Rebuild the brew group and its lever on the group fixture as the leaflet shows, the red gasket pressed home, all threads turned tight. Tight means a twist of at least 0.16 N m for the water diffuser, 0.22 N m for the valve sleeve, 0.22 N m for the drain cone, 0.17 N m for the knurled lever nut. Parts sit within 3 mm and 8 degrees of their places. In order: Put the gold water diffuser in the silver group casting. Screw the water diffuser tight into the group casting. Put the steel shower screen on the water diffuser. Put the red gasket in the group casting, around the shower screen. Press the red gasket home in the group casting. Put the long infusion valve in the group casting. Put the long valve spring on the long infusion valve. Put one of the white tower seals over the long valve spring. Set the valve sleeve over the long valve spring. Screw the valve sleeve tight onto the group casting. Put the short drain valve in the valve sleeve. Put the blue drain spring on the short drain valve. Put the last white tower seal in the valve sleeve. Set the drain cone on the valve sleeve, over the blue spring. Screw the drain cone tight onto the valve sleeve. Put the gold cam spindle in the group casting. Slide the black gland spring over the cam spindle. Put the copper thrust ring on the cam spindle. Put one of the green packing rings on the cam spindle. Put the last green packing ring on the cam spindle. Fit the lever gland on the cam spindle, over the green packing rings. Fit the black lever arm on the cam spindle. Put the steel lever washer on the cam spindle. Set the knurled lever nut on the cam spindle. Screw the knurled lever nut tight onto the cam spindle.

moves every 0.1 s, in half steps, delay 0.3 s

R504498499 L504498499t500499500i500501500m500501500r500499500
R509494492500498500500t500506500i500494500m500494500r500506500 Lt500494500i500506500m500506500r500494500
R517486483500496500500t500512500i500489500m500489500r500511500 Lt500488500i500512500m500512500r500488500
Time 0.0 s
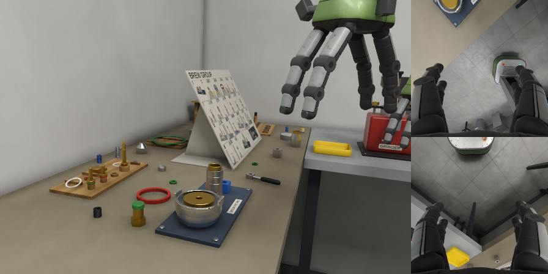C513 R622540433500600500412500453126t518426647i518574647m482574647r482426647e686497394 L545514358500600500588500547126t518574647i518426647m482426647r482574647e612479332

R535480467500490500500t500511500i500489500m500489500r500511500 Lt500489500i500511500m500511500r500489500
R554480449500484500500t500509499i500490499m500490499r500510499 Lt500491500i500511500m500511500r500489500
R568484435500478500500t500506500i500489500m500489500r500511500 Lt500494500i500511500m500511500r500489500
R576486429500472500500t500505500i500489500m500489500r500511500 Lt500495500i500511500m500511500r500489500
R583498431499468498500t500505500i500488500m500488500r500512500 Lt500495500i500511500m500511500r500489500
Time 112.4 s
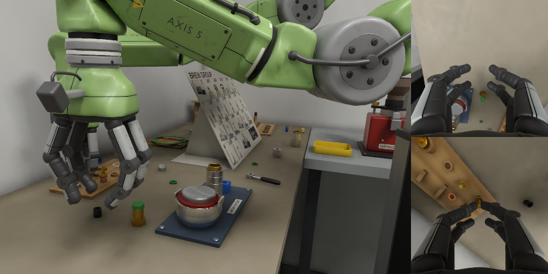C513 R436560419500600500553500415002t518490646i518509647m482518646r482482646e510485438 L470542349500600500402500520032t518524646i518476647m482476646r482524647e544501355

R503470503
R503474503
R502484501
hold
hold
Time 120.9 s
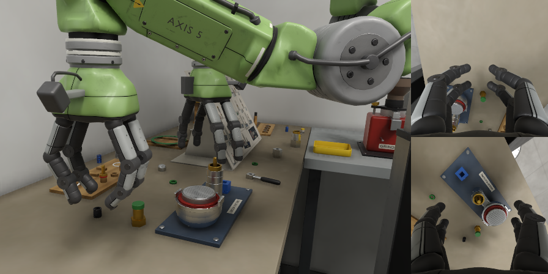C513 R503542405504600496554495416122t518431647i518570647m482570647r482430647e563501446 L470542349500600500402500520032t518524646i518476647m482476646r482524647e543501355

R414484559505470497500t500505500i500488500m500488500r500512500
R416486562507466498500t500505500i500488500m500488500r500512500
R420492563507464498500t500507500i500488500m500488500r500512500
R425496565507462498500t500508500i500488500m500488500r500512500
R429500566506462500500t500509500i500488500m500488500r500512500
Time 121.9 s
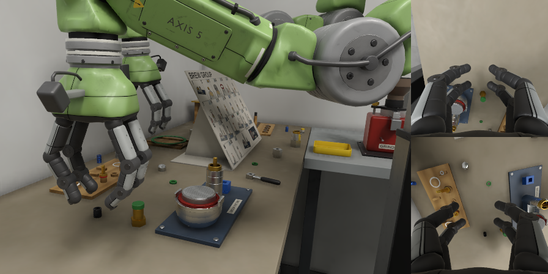C513 R466537434509599508588496452061t518457646i518534647m482534647r482466647e535485446 L470542349500600500402500520032t518524646i518476647m482476646r482524647e544501355

R462530582510462503500t500512500i500496500m500496500r500504500
R463534585508462502500t500503499i500493498m500493498r500507498
R460534588508464502500t500517494i500472488m500471488r500529488
R456534587507466504500t500504500i500501500m500500501r500500501
R454534586507468504500i500508503m500508503r500492503
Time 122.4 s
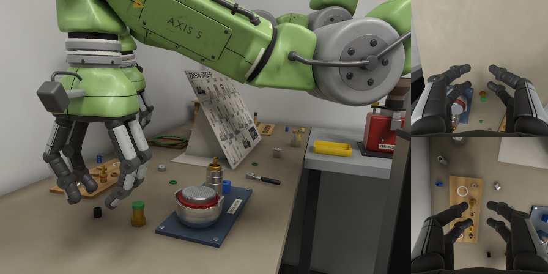C513 R454544454505598517599498484031t518474647i518521647m482521647r482479647e528485450 L470542349500600500402500520032t518524646i518476647m482476646r482524647e544501355

R455534584507472504500t500496503
R457534579507476504500
R468534555505482504500
R483532528
R495522509
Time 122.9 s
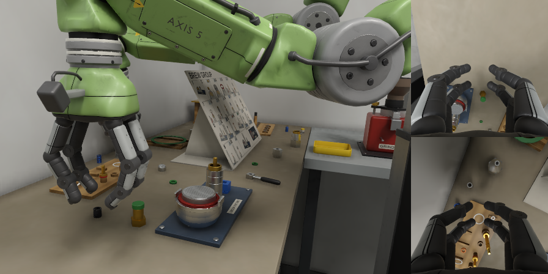C513 R442552476498597523599499513021t518481646i518517646m482517646r482483646e521486458 L470542349500600500402500520032t518524646i518476647m482476646r482524647e544501355

R501508503
hold
R503498499499498502500
hold
hold
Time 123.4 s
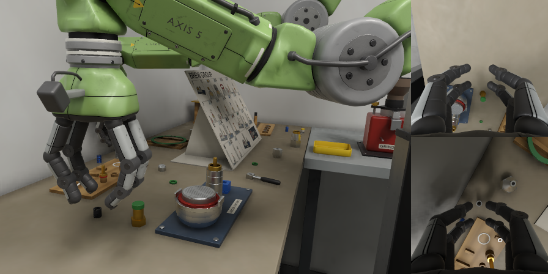C513 R437559484495597525598499521022t518481647i518519647m482519647r482481647e517486461 L470542349500600500402500520032t518524646i518476647m482476646r482524647e544501355

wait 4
R503498499
hold
hold
R504498499
R504502499e498514499
R504514501e497516501
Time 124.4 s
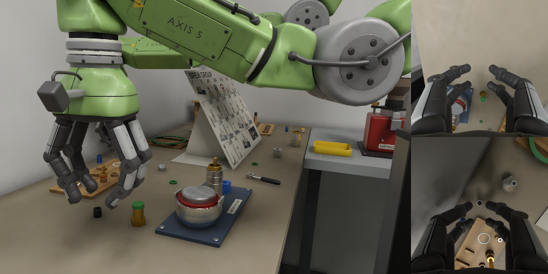C513 R437559484494597525598500521022t518481647i518519647m482519647r482481647e517487461 L470542349500600500402500520032t518524646i518476647m482476646r482524647e544501355

R504526501
R501528503
R504530501
R502524501
R502516501
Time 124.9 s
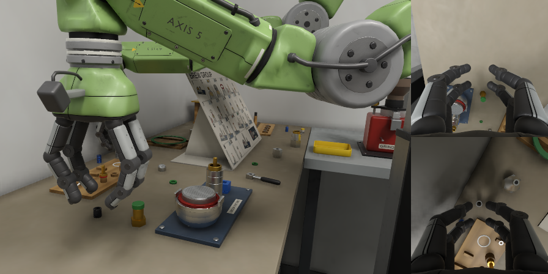C513 R437563484494597525598500521022t518481647i518519647m482519647r482481647e517489461 L470542349500600500402500520032t518524646i518476647m482476646r482524647e543502355

R504508499
hold
hold
hold
R502498501t500508500i500492500
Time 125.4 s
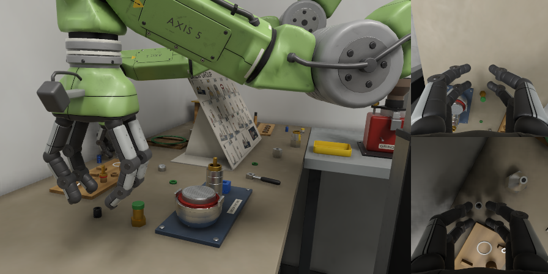C513 R437568484495597525598500521022t518481647i518519647m482519647r482481647e516490461 L470542349500600500402500520032t518524646i518476647m482476646r482524647e543502355

hold
hold
Rt500503500
Rt501504499i500495499
Rt501505499i500493498
Rt501506498i500491497
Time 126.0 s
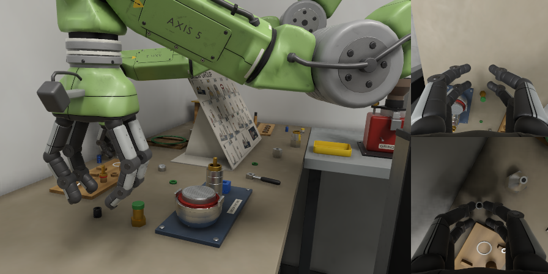C513 R437568484494597525598500521011t518487647i518514647m482519647r482481647e516490461 L470542349500600500402500520032t518524646i518476647m482476646r482524647e543502355

Rt500507498i500490497
Rt499507497i500488496
Rt499508496i500487495
hold
hold
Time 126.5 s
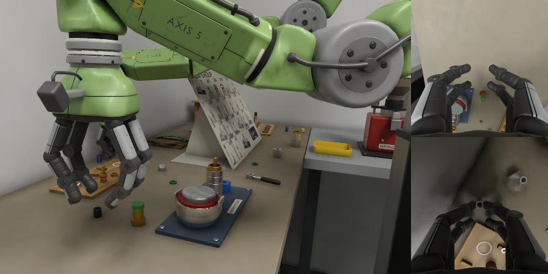C513 R437568484494597525598500521009t519488647i518513647m482519647r482481647e516490461 L470542349500600500402500520032t518524646i518476647m482476646r482524647e543502355

R502492501
R502488501
R503482499
R504480499
R503478499
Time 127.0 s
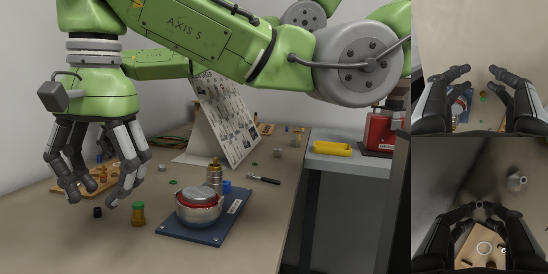C513 R437567484494597525598500521008t518488647i518512647m482519647r482481647e516490461 L470542349500600500402500520032t518524646i518476647m482476646r482524647e543502355

R502478501
R502486501
hold
hold
R514484490500498500500
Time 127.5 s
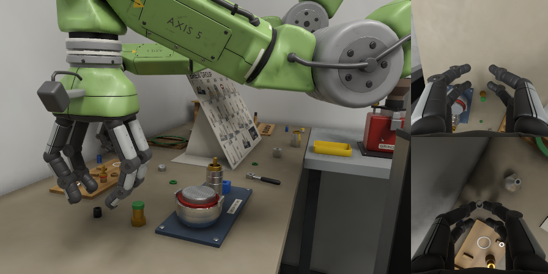C513 R437563484494597525598500521008t518488647i518512647m482519647r482481647e517489461 L470542349500600500402500520032t518524646i518476647m482476646r482524647e543502355

R526468479500494500500
R546454460502488501500
R562448444503482499500
R573448433501476498500
R577450428501474496500
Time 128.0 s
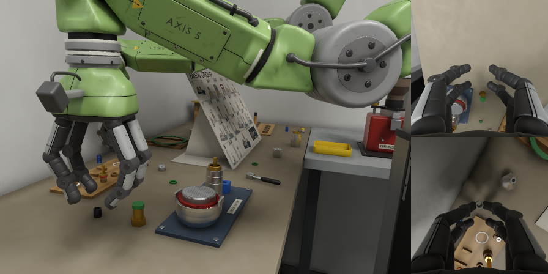C513 R439559482494597525597500523008t518488647i518512647m482519647r482481647e520490460 L469542349500600500402500520032t518524646i518476647m482476646r482524647e543502355

R580458424501470496500
R579466422501468496500
R579480420501466496500
R579492416503464497500
R580496412503464497500
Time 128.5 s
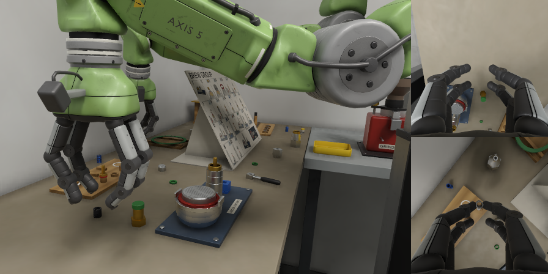C513 R455548467489596525592500540008t518488647i518512647m482519647r482481647e541494454 L470542349500600500402500520032t518524646i518476647m482476646r482524647e543502355

R580494412501464496500e567514494
R579490414501464498500e559514498
R579486416501466498500e554516502
R579482416501468498500
R581482414501468498500
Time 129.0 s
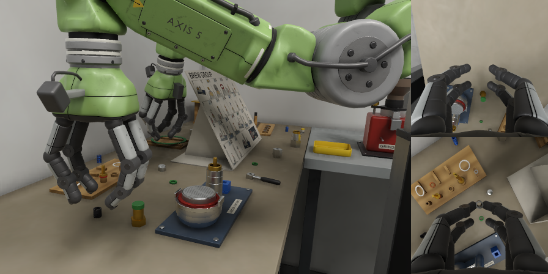C513 R474543446483596523575497566008t518488647i518512647m482519647r482481647e561496450 L470542349500600500402500520032t518524646i518476647m482476646r482524647e543502355

R581480414501470498500
R581480416501474498500
R578480419501480498500
R572486424501486498500
R553500443501492498500
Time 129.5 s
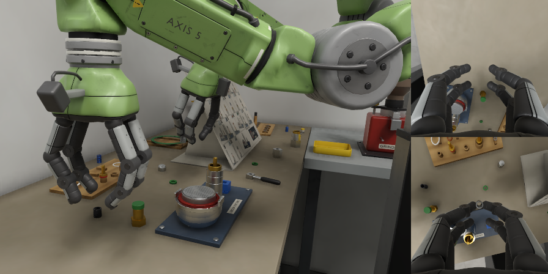C513 R496539422477596518550496586008t518488647i518512647m482519647r482481647e573497452 L470542349500600500402500520032t518524646i518476647m482476646r482524647e543502355

R534512466
R517512484
R508506496
hold
hold
